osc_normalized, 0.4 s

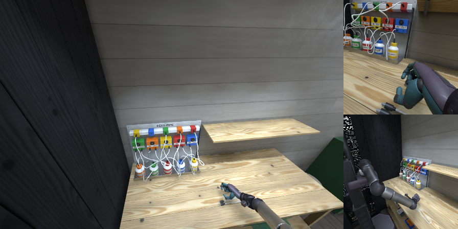R 475 -311 62, 27 56 -78, 93 6 36, 13, tips 17 27 107, 17 67 108, 6 44 74, -10 40 66, -21 39 60. Base. Camera 32 138 1011, 87 -11 -47, -13 -99 0

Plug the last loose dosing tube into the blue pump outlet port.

[-0.002, -0.005, -0.020, 0.000, 0.000, 0.000, 0.73, 0.000, 0.000, 0.000, 0.000, 0.000, 0.000, 0.000, 0.000, 0.000, 0.000, 0.000, 0.000, 0.000, 0.000, 0.000, 0.000, 0.000, 0.000]
